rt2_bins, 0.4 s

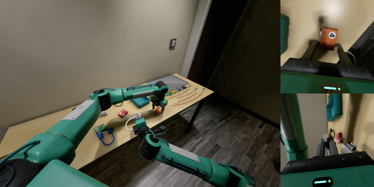R 494 172 139, 80 55 -25, -8 -31 -95, 14. L 683 81 39, 0 1 -100, -35 -94 -1, 64. Camera 138 30 598, 75 27 -60, 34 -94 0

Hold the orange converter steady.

0 128 128 128 128 128 128 255 127 128 115 128 128 128 106
